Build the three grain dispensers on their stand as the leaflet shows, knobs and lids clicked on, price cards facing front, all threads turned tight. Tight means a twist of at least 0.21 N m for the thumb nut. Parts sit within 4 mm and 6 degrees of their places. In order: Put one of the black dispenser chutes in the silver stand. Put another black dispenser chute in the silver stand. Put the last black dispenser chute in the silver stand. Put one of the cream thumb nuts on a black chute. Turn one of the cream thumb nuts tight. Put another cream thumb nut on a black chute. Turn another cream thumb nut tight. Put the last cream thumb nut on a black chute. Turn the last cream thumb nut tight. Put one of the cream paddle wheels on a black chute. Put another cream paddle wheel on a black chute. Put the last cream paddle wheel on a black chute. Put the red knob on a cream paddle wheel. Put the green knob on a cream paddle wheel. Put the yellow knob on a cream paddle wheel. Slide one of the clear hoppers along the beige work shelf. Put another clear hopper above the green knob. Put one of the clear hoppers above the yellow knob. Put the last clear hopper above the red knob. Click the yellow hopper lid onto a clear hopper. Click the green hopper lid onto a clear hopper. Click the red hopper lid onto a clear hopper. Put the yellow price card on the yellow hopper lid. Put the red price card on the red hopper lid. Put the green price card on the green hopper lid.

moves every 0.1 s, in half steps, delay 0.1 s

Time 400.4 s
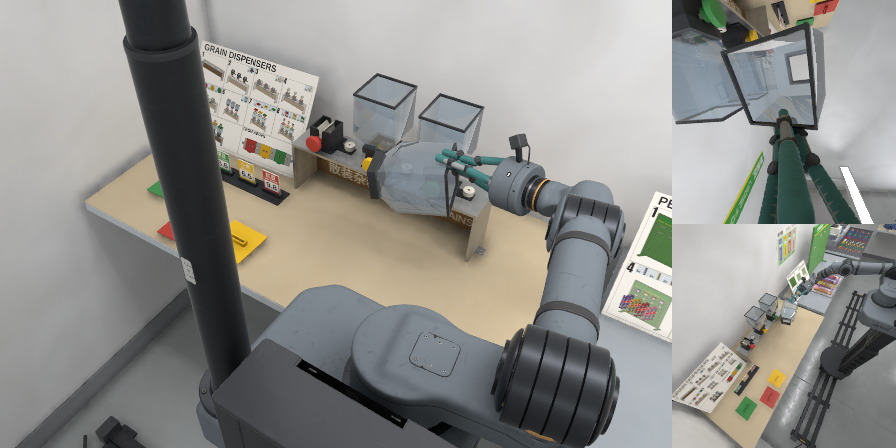C543 R555691504432517572447557437009e585647406

hold
B500503500
B500509500
R498498500 B499518500
B499527500
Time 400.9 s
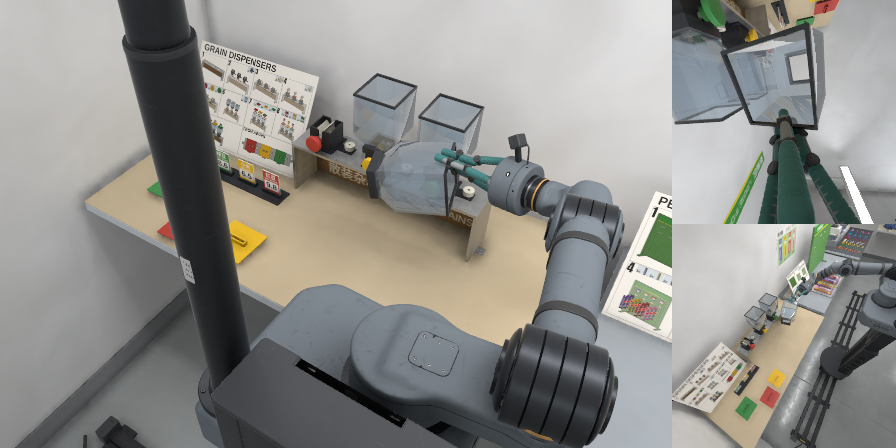C543 R555690505432516572447557437009e583647407

B500536500
B500543501
B499550501
B499556500
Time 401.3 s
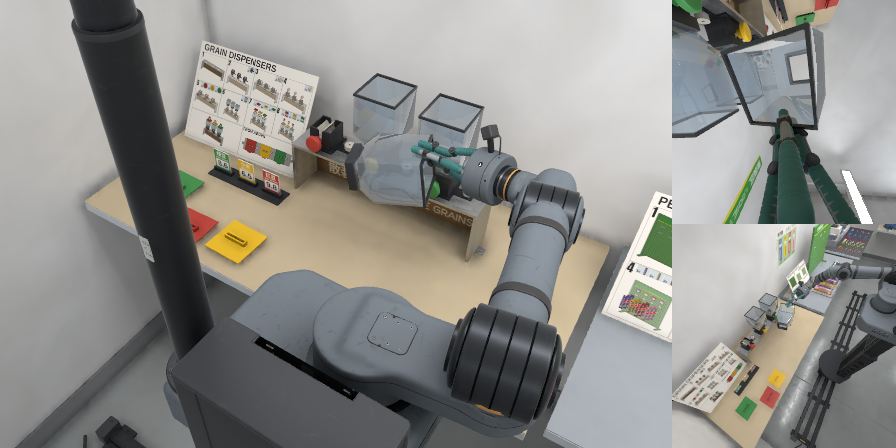C543 R542690513432516572447557437009e571647415

B499561500
B499565501
B499567501
B499568500
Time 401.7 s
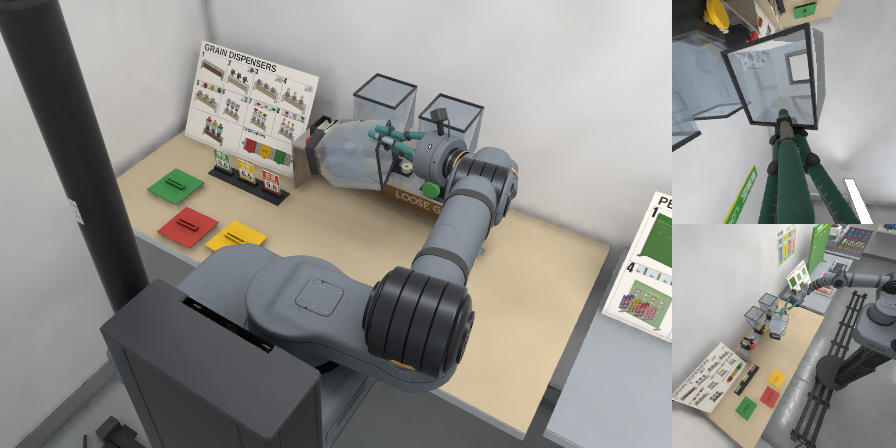C543 R516690530432516572447557437009e542647434

B500568500
B499568501
B499565501
B500562500
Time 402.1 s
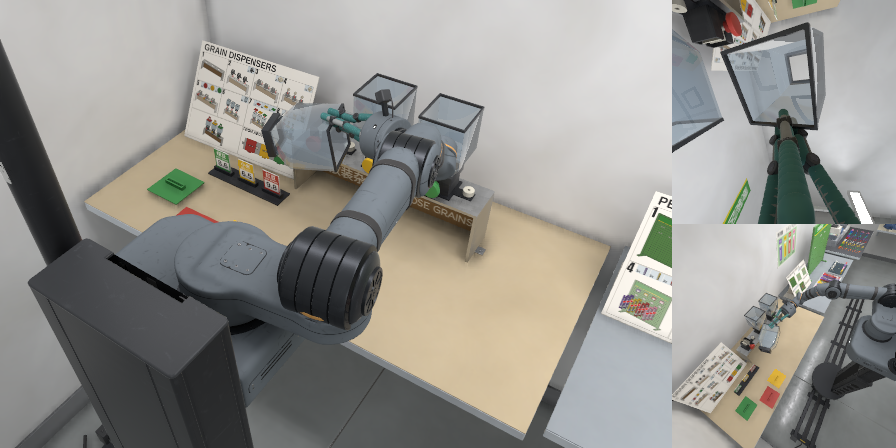C543 R494691544432517572447557437009e523647446

B499558500
B499552501
B500545501
B500538500
